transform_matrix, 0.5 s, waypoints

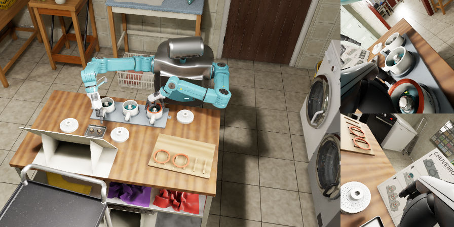R 637 -398 152, 0 0 -100, 90 44 0, 71, tips 15 -12 123, 15 104 124, 6 44 74. L 453 -129 71, 0 0 -100, -26 97 0, 63, tips 15 6 125, 15 -100 126, 6 -45 63. Base. Camera 1784 138 1418, -69 -9 -72, -15 99 2
right matrix: -0.438 0.899 -0.002 0.637 0.899 0.438 0.002 -0.398 0.002 -0.001 -1.000 0.152; gripper: 0.071; thumb: 0.015 -0.012 0.123; index: 0.015 0.104 0.124; middle: 0.006 0.044 0.074
left matrix: -0.966 -0.257 0.003 0.453 -0.257 0.966 0.000 -0.129 -0.003 -0.001 -1.000 0.071; gripper: 0.063; thumb: 0.015 0.006 0.125; index: 0.015 -0.100 0.126; middle: 0.006 -0.045 0.063
base: 0.000 0.000 0.000

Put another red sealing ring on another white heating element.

right matrix: -0.430 0.903 -0.002 0.641 0.903 0.430 0.002 -0.388 0.002 -0.001 -1.000 0.152; index: 0.015 0.105 0.124; middle: 0.006 0.043 0.074
left matrix: -0.964 -0.265 0.004 0.453 -0.265 0.964 -0.001 -0.127 -0.003 -0.002 -1.000 0.080; gripper: 0.071; thumb: 0.015 0.012 0.124; index: 0.015 -0.106 0.124; middle: 0.006 -0.044 0.071
